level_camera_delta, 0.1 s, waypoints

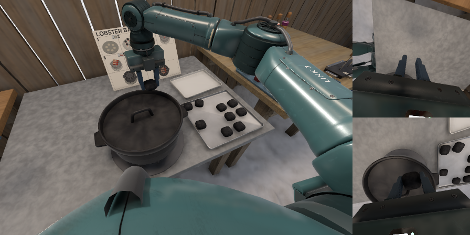R -95 318 437, 1 100 -1, 91 -1 42, 43. L -470 321 198, 0 100 1, -42 -1 91, 24. Base. Camera 528, 0 75 66, 100 0 0

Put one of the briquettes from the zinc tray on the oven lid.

R454503494501502501490 L499499500500500500501 B500500500
